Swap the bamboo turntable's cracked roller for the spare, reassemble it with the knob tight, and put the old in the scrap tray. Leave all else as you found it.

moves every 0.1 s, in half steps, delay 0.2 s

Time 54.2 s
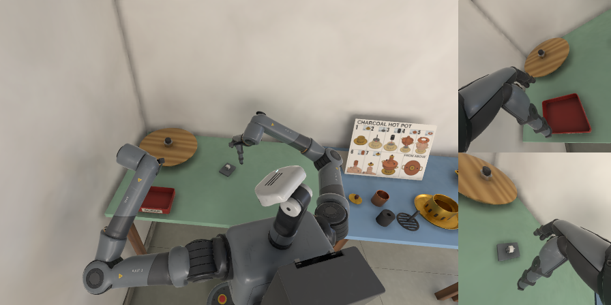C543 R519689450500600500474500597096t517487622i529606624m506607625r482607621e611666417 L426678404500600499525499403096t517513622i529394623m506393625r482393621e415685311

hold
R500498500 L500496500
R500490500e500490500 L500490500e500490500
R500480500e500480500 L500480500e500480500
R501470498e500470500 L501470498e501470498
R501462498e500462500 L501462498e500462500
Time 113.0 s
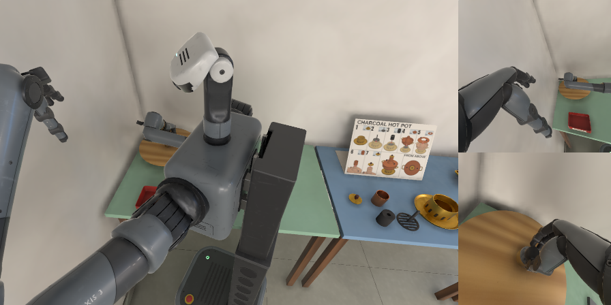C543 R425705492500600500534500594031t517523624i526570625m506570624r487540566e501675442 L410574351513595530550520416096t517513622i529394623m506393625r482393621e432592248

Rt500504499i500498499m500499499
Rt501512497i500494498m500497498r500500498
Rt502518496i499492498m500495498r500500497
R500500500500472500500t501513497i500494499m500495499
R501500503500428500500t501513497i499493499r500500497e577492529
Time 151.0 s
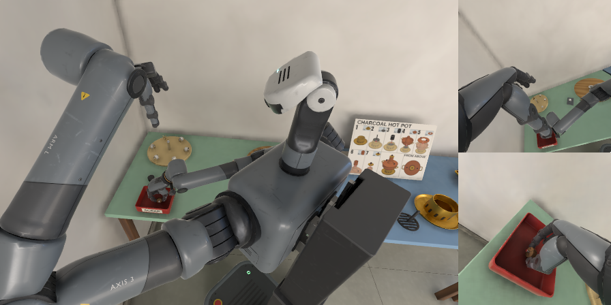C543 R429722405500600500400500508010t517527623i525563624m506545563r486543556e542664413 L459574368525595521507520402096t517513622i529394623m506393625r482393621e433591266

Rt500498500i500502500
Rt500498500i500502500
Rt500494500i500506500m500500502r500499502
Rt500493500i501508500m500499505r500499505
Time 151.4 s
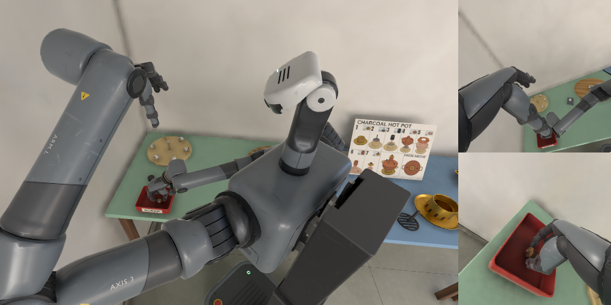C543 R429722405500600500400500508013t517526624i525565625m506545563r486543556e542664413 L459574368525595521507520402096t517513622i529394623m506393625r482393621e433591266

Rm500500506r500499506
Ri500504500m500500506r500499505
Ri500502500m500500506r500499505
Rm500499505r500499504
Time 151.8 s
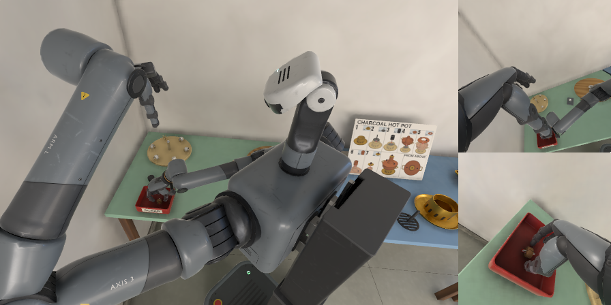C543 R429722405500600500400500508023t517519624i526573625m506544568r487542561e542664413 L459574368525595521507520402096t517513622i529394623m506393625r482393621e433591266

R500498500r500499503
Rm500500502
R500494500r500500501
R500476500
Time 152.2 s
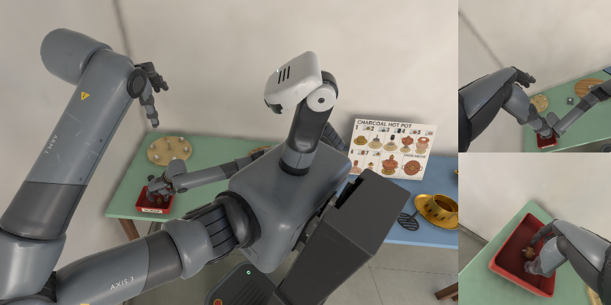C543 R429722405500600500400500508024t517518624i526574625m506544574r487540566e542664413 L459574368525595521507520402096t517513622i529394623m506393625r482393621e433591266

R500454500
R502434501
R507422503500502500500e506480533
R527424518504508501500e525484540
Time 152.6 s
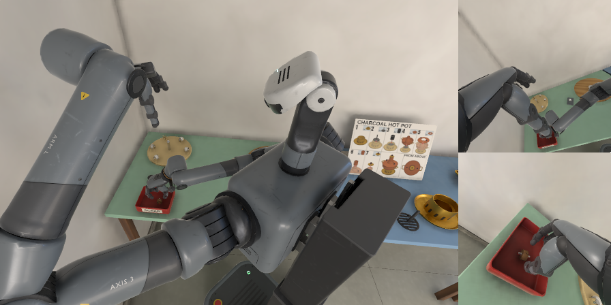C543 R429715405500600500400500508024t517518624i526574625m506544575r487540566e542663414 L459574368525595521507520402096t517513622i529394623m506393625r482393621e433591266

R551436529506512500500
R573464543509518499500
R586486550511522500500
R592500555513524501500
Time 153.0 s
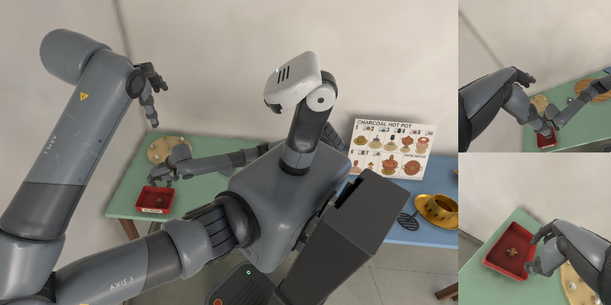C543 R436700409499600504401498515024t517518624i526574625m506544575r487540566e548661421 L459574368525594521507520402096t517513622i529394623m506393625r482393621e433592266

R592502555513524499500
R592504555514524497500
R592502555514524497500e579500508
R592502555512524496500
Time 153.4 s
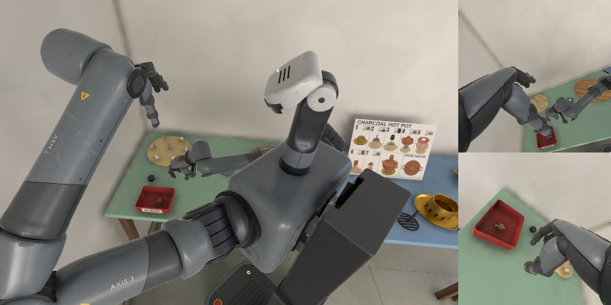C543 R455699422500599513405496532024t517518624i526574625m506544575r487540566e565664424 L459574368525594521507520402096t517513622i529394623m506393625r482393621e433592266

R592502555512524496500
R592504555512524496500
R590502554512524496500
R590502556513524494500e566484497
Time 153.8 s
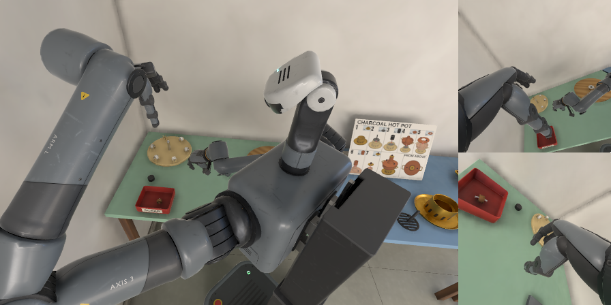C543 R475699434504598521412493548024t517518624i526574625m506544575r487540566e582664425 L459574368525594521507520402096t517513622i529394623m506393625r482393621e433592266

R590502556513524494500e564480498
R589504553511524494500e561478494
R585508552511524494500e555480492
R569532543509520495500
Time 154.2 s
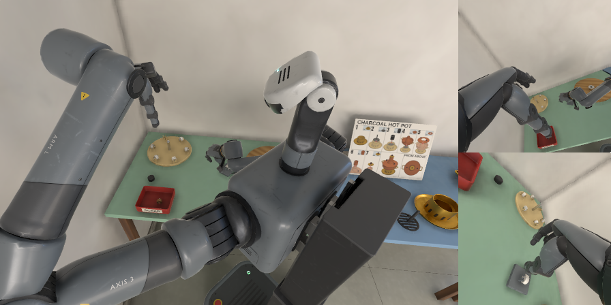C543 R495699446512595529422491562024t517518624i526574625m506544575r487540566e597661424 L459574368525594521507520402096t517513622i529394623m506393625r482393621e433592266

R548558530506514496500
R524558514
R507546503503502499500
R500524500
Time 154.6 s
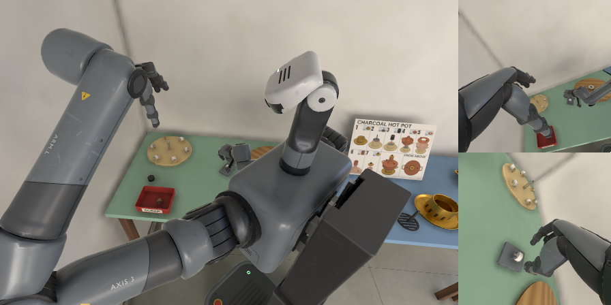C543 R509708455519593532430490571024t517518624i526574625m506544575r487540566e607658421 L459574368525595521507520402096t517513622i529394623m506393625r482393621e433591266

R500508500
R500500500
hold
R499502502
R499514513500506500500
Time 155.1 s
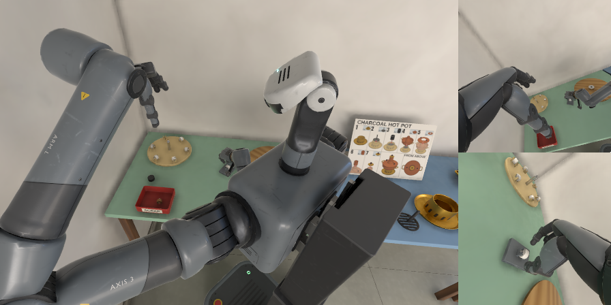C543 R509712455519593533431489571024t517518624i526574625m506544575r487540566e607660420 L459574368525595521507520402096t517513622i529394623m506393625r482393621e433591266

R497526523498512499500
R497534518498510499500
R497534507
R500520500
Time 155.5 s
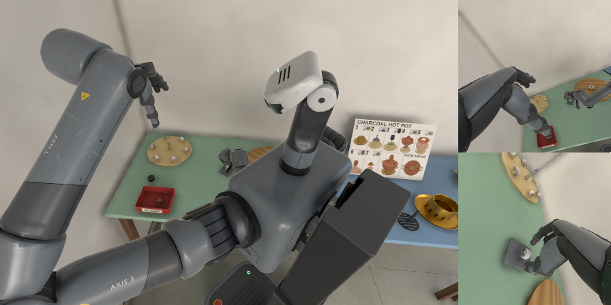C543 R508716458521593531435490575024t517518624i526574625m506544575r487540566e605661419 L459574368525595521507520402096t517513622i529394623m506393625r482393621e433591266

R501506498
hold
hold
Rt500503500i500498500
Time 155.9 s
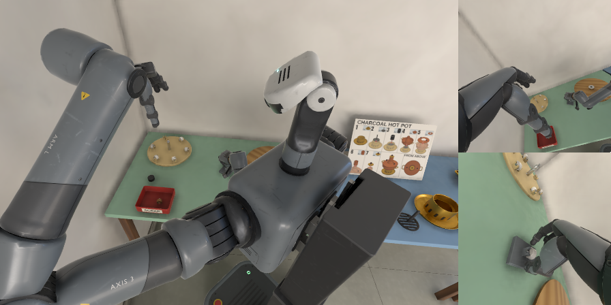C543 R508720458521593530435490575024t517518624i526574625m506544575r487540566e603663418 L459574368525595521507520402096t517513622i529394623m506393625r482393621e433591266

Rt500505500i500495500
hold
Rt500504500i500495500
Rt500504500i500495500
Rt500504500i500495500
Rt500504500i500495500
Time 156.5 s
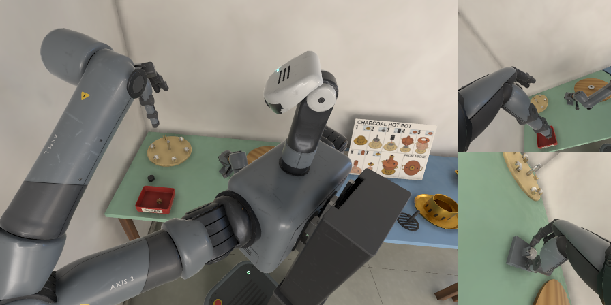C543 R508720458521593530435490575017t517523624i526569625m506544575r487540566e603663418 L459574368525595521507520402096t517513622i529394623m506393625r482393621e433591266

Rt500504500i500495500
Rt500504500i500495500
Rt500502499i500497499
Rt501506498i500494497m500500497r500500498
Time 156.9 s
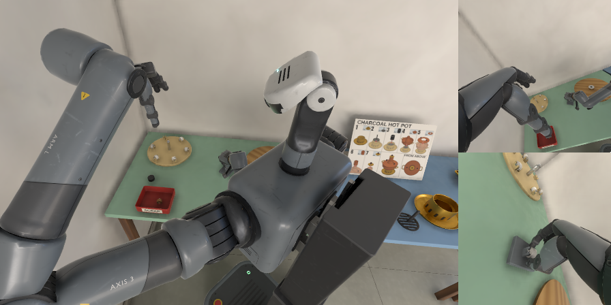C543 R508720458521593531435490575011t517527624i525564625m506544575r487540566e603663418 L459574368525595521507520402096t517513622i529394623m506393625r482393621e433591266

Rt501507498i499493497r500500497
Rt501508498i499493498m500500497
Rm500500497r500500497
Rm500500497r500500497
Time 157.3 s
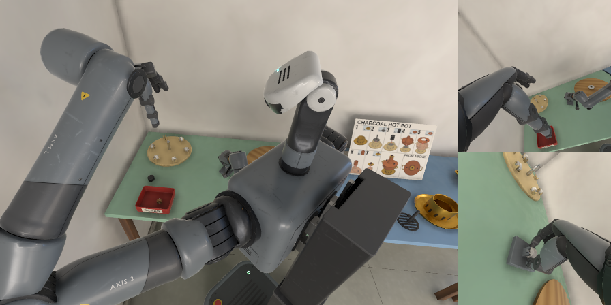C543 R508720458521593531435490575009t517527623i525563624m506544573r487540565e603663418 L459574368525595521507520402096t517513622i529394623m506393625r482393621e433591266

Rm500500497
Rm500500497r500500497
R500498500
R500488500m500500497r500501497e501492507
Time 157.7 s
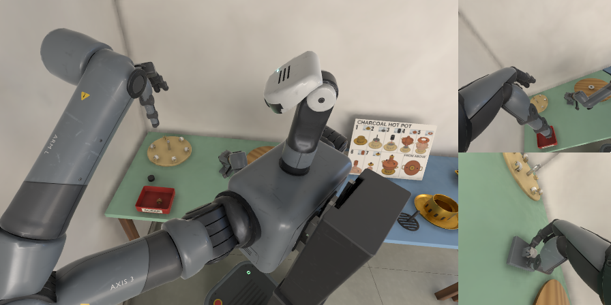C543 R508720458521593531435490575009t516528623i525563625m506544569r487540561e603663418 L459574368525595521507520402096t517513622i529394623m506393625r482393621e433591266

R500476500e504490510
R500462500m500500497r500501498
R502450501
R506434507500498500500
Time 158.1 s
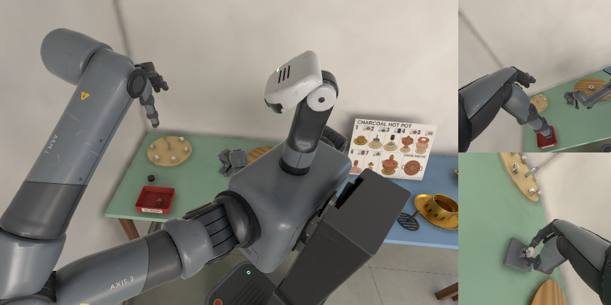C543 R508716458521593531435490575009t516528623i525563625m506544566r487541558e604661420 L459574368525595521507520402096t517513622i529394623m506393625r482393621e433591266

R514428514500492500500t502507499i499492498m500501499r500501499
R535444536500482500500
R554466559500472500500e574418519
R567486570500468500500e578402514
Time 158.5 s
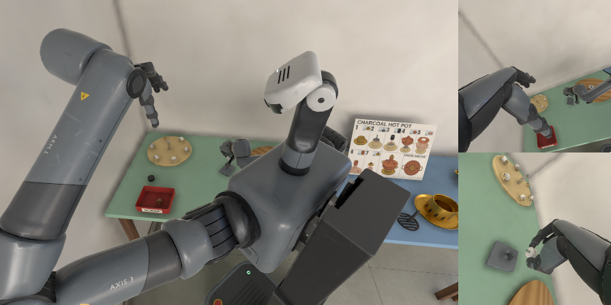C543 R510702461519593532432490572009t516528623i525563625m506545564r487542557e607657422 L459574368525594521507520402096t517513622i529394623m506393625r482393621e433591266

R568496571500466500500
R570500572500464500500
R568498571500464500500
R565498567500468500500
